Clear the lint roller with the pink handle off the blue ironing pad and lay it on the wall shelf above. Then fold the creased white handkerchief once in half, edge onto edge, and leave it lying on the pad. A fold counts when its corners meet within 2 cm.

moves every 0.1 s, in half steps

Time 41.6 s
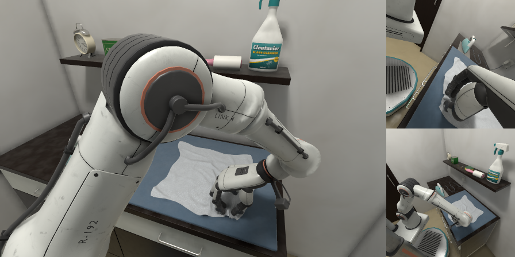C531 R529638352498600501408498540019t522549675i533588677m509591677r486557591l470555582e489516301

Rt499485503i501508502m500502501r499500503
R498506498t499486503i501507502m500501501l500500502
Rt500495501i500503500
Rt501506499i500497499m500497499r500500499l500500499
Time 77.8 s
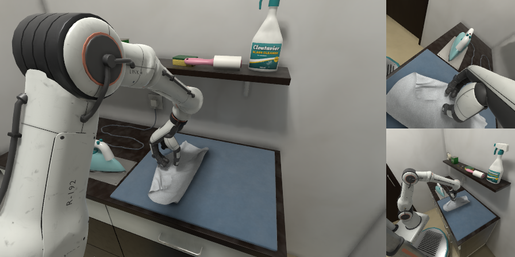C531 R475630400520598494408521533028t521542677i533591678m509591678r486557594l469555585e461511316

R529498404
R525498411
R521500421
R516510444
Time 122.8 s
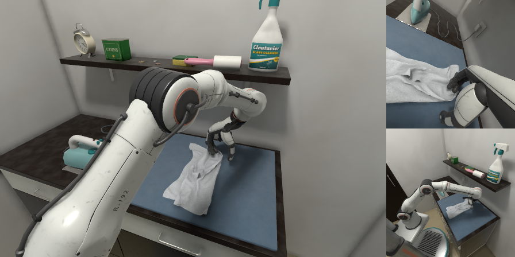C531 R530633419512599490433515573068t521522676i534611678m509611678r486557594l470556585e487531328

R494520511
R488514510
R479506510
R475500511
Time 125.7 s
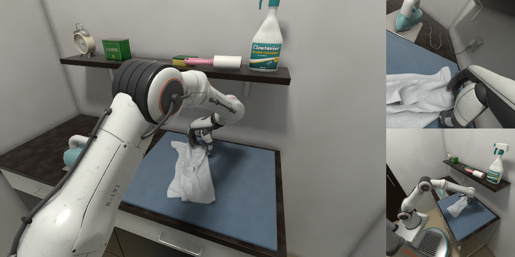C531 R508635434503599510432495573068t521522676i534613678m509612678r486557594l470556585e481528330

R498496500t500510500i500491500m500490500
R498496502t500511500i500488500m500488500
Rt500510500i500488500m500488500
R498498502t500509500i500488500m500488500
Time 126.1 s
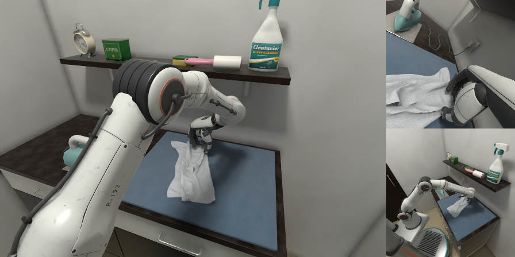C531 R507634435501599512432492573042t521534677i534598678m509597678r486557594l470556585e481528329

R498498502t500509500i500489500m500494500
R498496502t500508500i500495500m500495500
R498496502t500503500i500497500m500497500
R497496503t500499500m500499500
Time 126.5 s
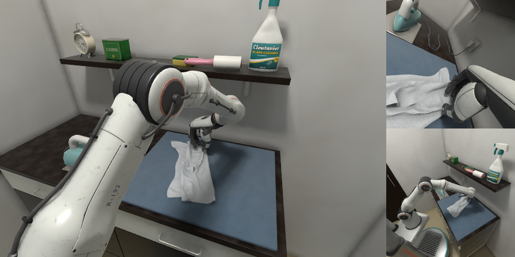C531 R507634436501599512432492573027t522542677i534591678m508591678r486557594l470556585e481528330

R497498503t501508498i499494499m500496499r500500498l501500498
R496496501t500501500i500499500m501500500r500499500l501500500
R496496501t500508498i499496499m500496499r500500498l500500498
R498496502t499498501i500502501m500501501r500500501l500500501
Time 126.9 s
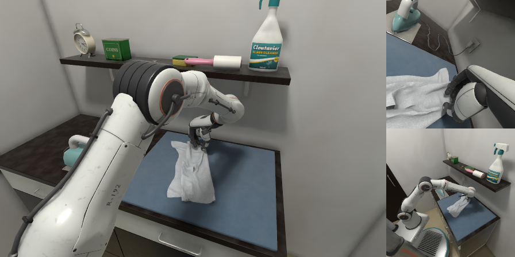C531 R507634436501599512432492573021t522545676i533587678m509589677r486557593l470556584e481528330

R498498502
R498502502
R498506502i500501500m500501500
R498512500
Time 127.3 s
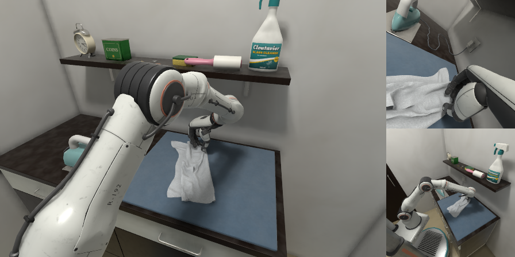C531 R506634437501599512432492573024t521544677i533589678m509589678r486557594l470556585e481529331

R498516500
R498516498
hold
hold
R498502498
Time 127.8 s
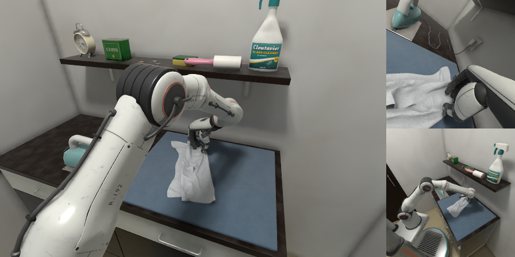C531 R506637437501599512432492573023t521544676i533589678m509590678r486557594l470556585e481530331

Rt501499500
hold
hold
R498502498t501498501
hold
R498504498
hold
hold
Rt501497501
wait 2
R498504500t502494500i500503500m500502500
R496504501496496499500t502493500
R491504502495492497500t501492500i500503500m500503500
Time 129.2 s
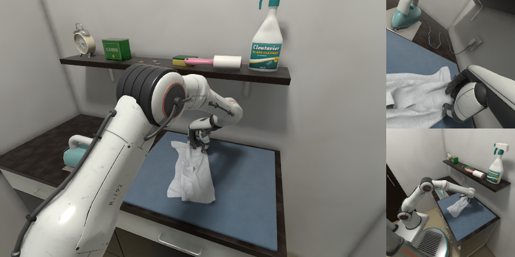C531 R506637438502599511432493573027t521542676i533591678m509591678r486557594l470556585e481531332

R491504502497492497500t501491501i500503500m500504500
R492502500498492500500t501491501i500504500m500504500
R494502501500492500500t502490501i500505500m500505500
R494504501500492500500t502491501i500504500
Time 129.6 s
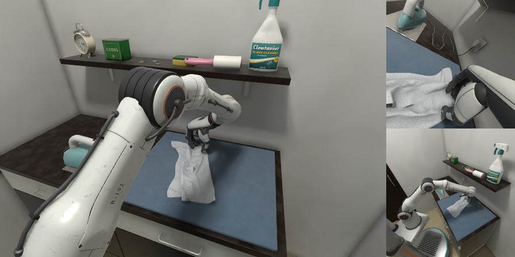C531 R505637439503600509427496568039t522535676i533596678m509596678r486557594l470556585e481532334

R492504498500494500500t501490500i500504500m500504500
R492504498500494500500t501491500i500504500m500504500
R494504501500494500500t501491500i500505500m500505500
R494502501t501492500i500504500m500504500
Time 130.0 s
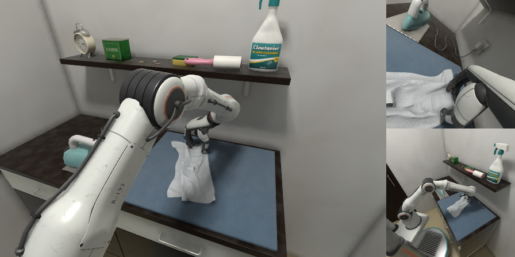C531 R504638439503600509424496565050t522529676i533600678m509601678r486557594l470556585e481533335

R494502499500496500500t501491501i500504500m500504500
R494504499502496500500t501491501i500505500m500505500
R494502501502496502500i500505500
R494504501500496502500t500493500i500505500m500505500
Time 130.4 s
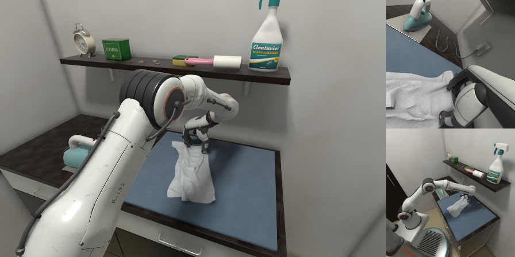C531 R502637440503600509422497563065t522521677i533607678m509607678r486557594l470556585e481534336

R496504501500496500500t500493500i500504500m500504500
R494504499500496500500t500493500i500504500m500505500
R494502499t500494500i500504500m500504500
R494502501502498502500t500493500i500505500m500505500
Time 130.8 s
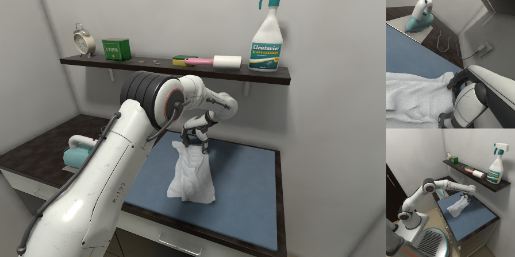C531 R501638440503600508421497561074t522516677i533612678m509612678r486557594l470556585e480535336

R494504501502496502500
R494504501t500494500i500505500m500504500
R494504501502498500500m500503500
R494502501502498500500t500494500i500505500m500505500
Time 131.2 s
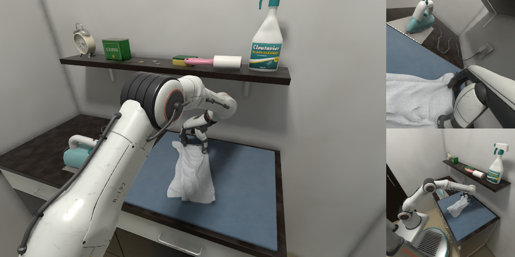C531 R500638441503600509420497559086t521510676i533618678m509618678r486557594l470556585e480535337

R494502501i500504500
R494502501502496502500t500494500i500505500m500505500
R494502501i500504500m500504500
R496502501t500494500i500505500m500505500
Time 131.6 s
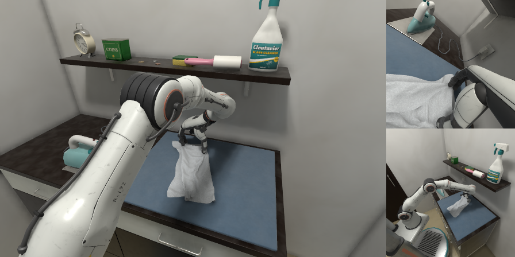C531 R499638441503600509419497558095t521506676i534622678m509622678r486557594l470556585e480536338

R494502501500498500500m500504500
R494502501t500494499i500505500m500505500
R494502501502498502500i500505500
R496502499502498502500
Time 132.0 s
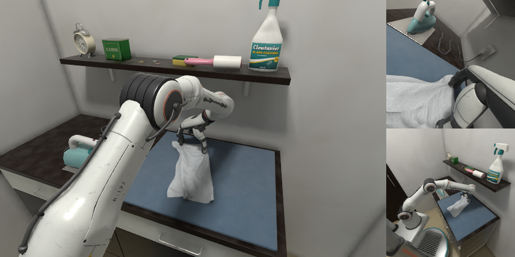C531 R497638442503600509418497557108t521499676i534628678m509629678r486557594l470556585e479536338

Rt501500500i500503499
R498502498t501501500
Rt501502501i500500499
Rt501503501i500499500
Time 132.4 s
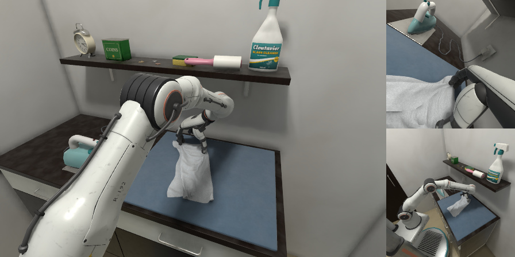C531 R497638442503600508418497557109t521499676i534630677m509629678r486557594l470556585e479536338

Rt501501501i500502501m500503500
R498502498t501499501i500503501m500505500
R496504499500500500500t501500501m500503500
R494504501t501497501i500504500m500504500
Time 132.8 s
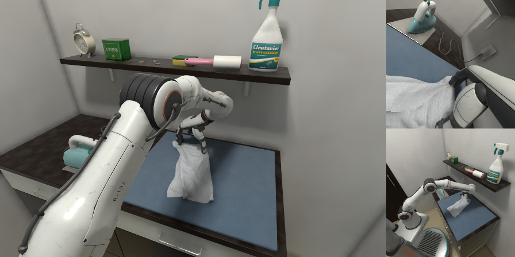C531 R497638442504600508418499557113t521498677i534633678m509633678r486557594l470556585e479536339

R494502501502498500500t501496500i500504500m500504500
R494502501t501495500i500506500m500505500
R494502501t501494499i500505499m500505499
R494502501t500494499i500504500m500504500
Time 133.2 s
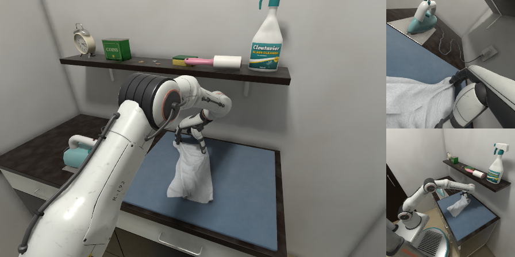C531 R496638443504600508417499556124t521493677i534640678m509638678r486557594l470556585e479536339

R494502499t500494499i500503500m500504500
R494502499502498502500t501494499i500503500m500504500
R494502501t501495499
R494502501t501495499i500503500m500504500
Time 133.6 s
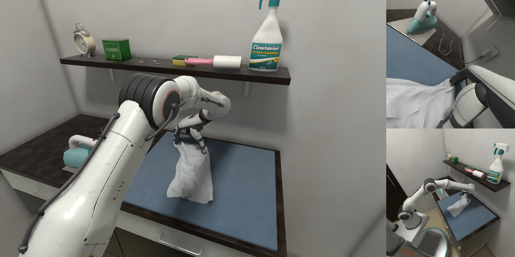C531 R495638444503600509417498555136t521486676i534643678m509643678r486557594l470556585e478536339

R496502501t501498499
R496500501t502498499i500504499m500504500
R496500499
R496502499t501500500i500503499
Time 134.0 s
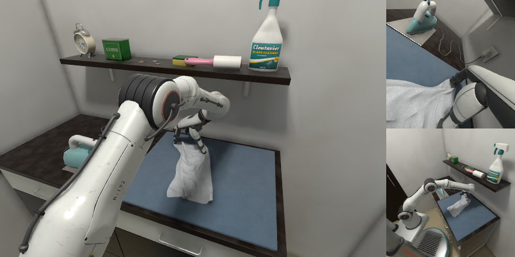C531 R494639444503600509417498555136t522482674i534646678m509648678r486557594l470556585e478537340

Rt501501501i500504499
R498500498t501502501
Rt501503501
Rt500504501i500501500
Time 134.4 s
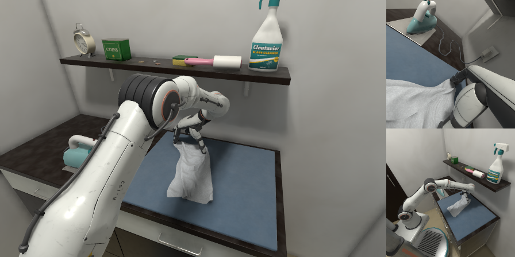C531 R494639444503600509417498555136t522482674i534648677m509648678r486557594l470556585e478537340

hold
Rt500505502
Rt501506502i500499501m500499500
R498490498i500499500m499500500
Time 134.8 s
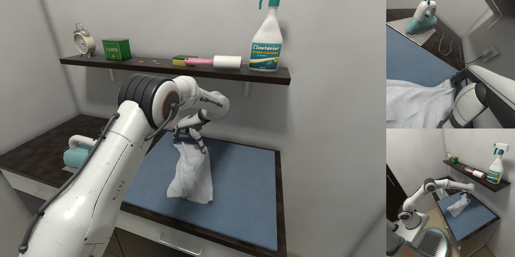C531 R494639444503600509417498555136t521483675i534649677m509648678r486557594l470556585e478537340

R497478495
R497468485500498502500
R498462473500498500500t499505501i500501499m500498500
R503466458498494498500t499509500i500497499m500492500
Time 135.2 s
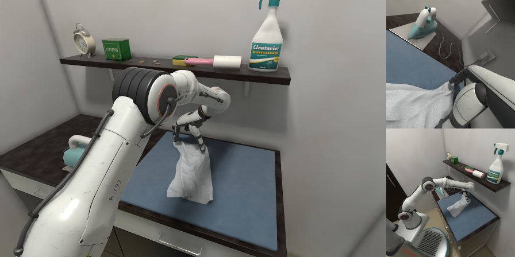C531 R493632440503600509416498554131t522491677i533640680m509647678r486557594l470556585e477533337

R506474444495490495500t499513500i500494499m500488500
R511480437491490494500t500510499m500488500
R515484438491490494500t500511500i501492499m500488500
R522490437491488494500t500513500i501490499m500488500
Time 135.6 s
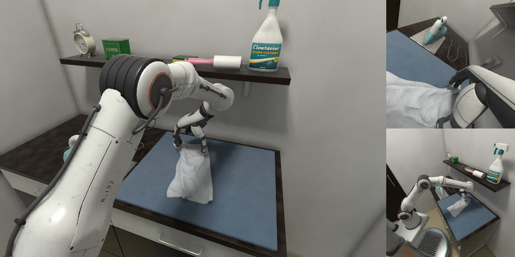C531 R496629429507600505413503548108t522504676i533634678m508633678r486557594l470556585e476526330

R528496438491488492500t500514500i500489500m500488500
R531500441491490492500t500511500i500488500m500488500
R533504442491490494500t500510500i500487500m501488500
R533506442489490494500t500509500i500488500m501488500
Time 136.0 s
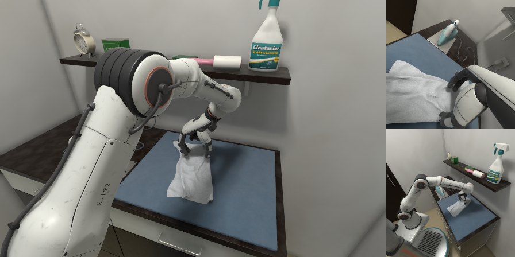C531 R504629414512599501409511540073t521521677i534615678m509615678r486557594l470556585e476523326

R533506444489490494500t500498500i499500500m501500500
R529504449491490494500t500506499i500497500m500496499r500500498l501500499
R523504458493492494500t500499500m500498500r500500499l501500500
R513500476t500503500i500495500m499495500r500500501
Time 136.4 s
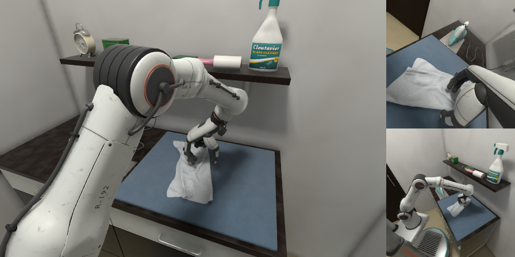C531 R510630405516599497407516533065t521524676i534611678m509610678r486557593l470556584e478521323

R504498491t500499500i500499500m499500500r500500501
Rt501515498i499493499m500494498r500500498l500500498
Rt500501500i500498500m500499500r500500499l500499500
R498500500t500505500i500496500m500497500l500500499
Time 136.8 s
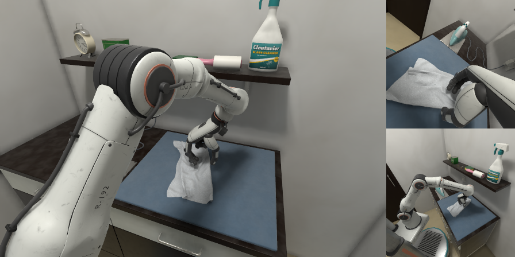C531 R510630404516599496407517533055t522530676i533607678m509607677r486557593l470555584e478521323

R498512500t499494501i501501500m500501501r500500501l500500501
R496524499
R488526499i500501500
R482518500
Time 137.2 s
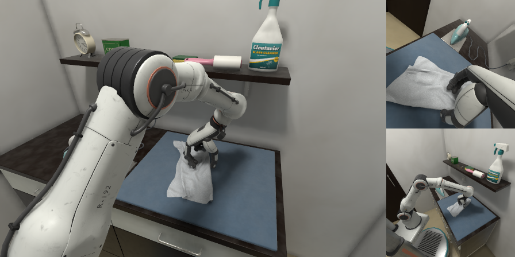C531 R509635405516599496407517533059t521526676i534607678m509607677r486557593l469555584e478522324

R476508499
R472500498
R468496497
R468496497
